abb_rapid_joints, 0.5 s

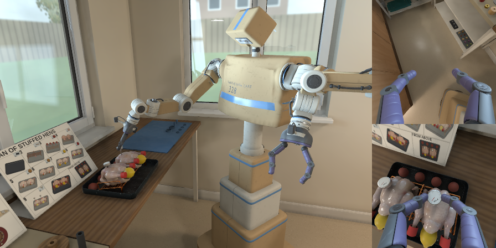R joints 49 5 -14 55 10 -76 120, 632 -322 150, 44 -21 -87, -51 -86 -6, 24, tips 0 -20 145, 0 21 146. L joints 122 83 -115 137 -81 -25 -109, 360 462 263, 52 18 -84, 33 -95 0, 75, tips 0 46 146, 0 -46 147. Torso joints 588. Base. Camera 976 865 659, -51 -80 -32, -84 54 -3
T_ROB_R: MoveAbsJ [48.6,4.6,-13.8,54.7,10.4,-76.4,120.0], vmax, fine, tool0;
T_ROB_R: g_MoveTo 24.0;
T_ROB_R: Set_thumb [0.0,-19.6,145.0];
T_ROB_R: Set_index [0.0,21.1,145.8];
T_ROB_L: MoveAbsJ [121.6,83.0,-115.2,137.4,-80.8,-25.2,-109.3], vmax, fine, tool0;
T_ROB_L: g_MoveTo 75.3;
T_ROB_L: Set_thumb [0.0,46.3,146.3];
T_ROB_L: Set_index [0.0,-45.7,146.7];
Set_torso [588.2];
Set_base [0.0,0.0,0.0];

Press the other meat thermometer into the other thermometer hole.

T_ROB_R: MoveAbsJ [47.3,4.1,-14.0,52.6,10.9,-73.2,120.3], vmax, fine, tool0;
T_ROB_R: g_MoveTo 9.5;
T_ROB_R: Set_thumb [0.0,8.2,131.2];
T_ROB_R: Set_index [0.0,-20.9,121.8];
T_ROB_L: MoveAbsJ [121.5,82.9,-115.3,137.3,-80.8,-25.2,-109.3], vmax, fine, tool0;
T_ROB_L: g_MoveTo 75.6;
T_ROB_L: Set_index [0.0,-46.1,146.2];
Set_base [0.0,0.1,0.0];
